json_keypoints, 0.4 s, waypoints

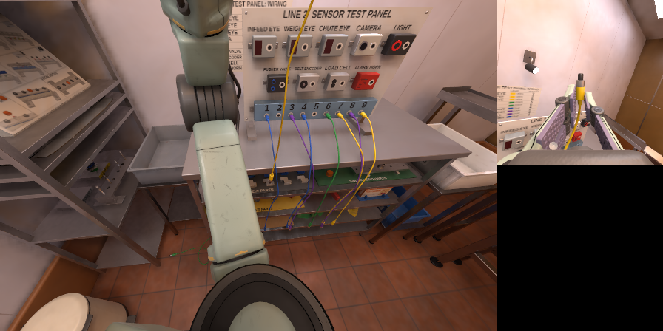R 605 -38 1547, 93 -35 15, -38 -89 27, 13. Base. Head 10 45. Camera 236 14 1314, 70 12 -71, 17 -99 0
{"arm": {"points": [494.1, 4.0, 1529.4, 611.4, -23.1, 1542.5, 599.0, -52.3, 1551.5]}, "base": [0.0, 0.0, 0.000], "head": [0.173, 0.785]}

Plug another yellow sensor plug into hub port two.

{"arm": {"points": [487.0, -31.9, 1465.8, 597.3, -60.2, 1426.7, 592.9, -78.7, 1432.9]}, "head": [0.172, 0.784]}
